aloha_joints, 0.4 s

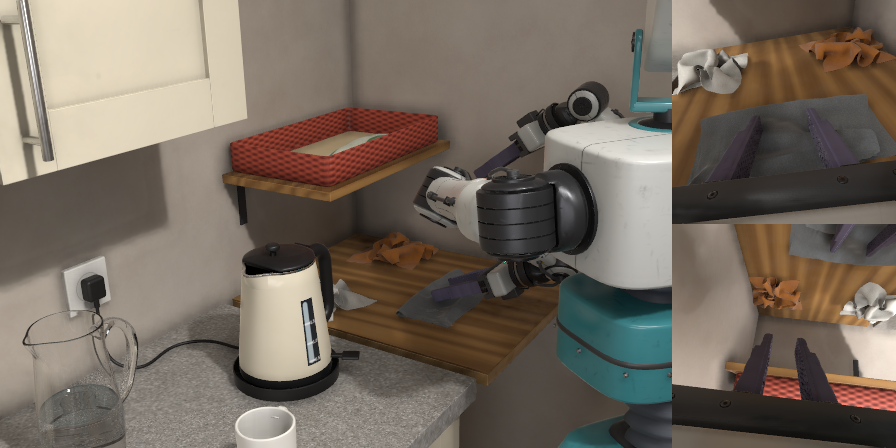R joints 49 7 -23 106 29 -93 8, 610 -42 247, 67 41 -62, -51 86 0, 31. L joints 80 -7 -123 77 -145 100 134, 571 67 21, 75 51 -42, 56 -83 0, 61. Torso joints 405. Base. Camera -736 741 672, 90 -30 -33, -33 -94 -4
[1.396, -0.126, -2.152, 1.345, -2.524, 1.745, 2.342, 0.48, 0.856, 0.117, -0.407, 1.847, 0.500, -1.632, 0.146, 0.24, 0.405, 0.000, 0.000, 0.000]

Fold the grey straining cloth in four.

[1.385, -0.130, -2.156, 1.326, -2.527, 1.734, 2.341, 0.48, 0.857, 0.117, -0.407, 1.845, 0.501, -1.631, 0.145, 0.24, 0.405, 0.000, 0.000, 0.000]
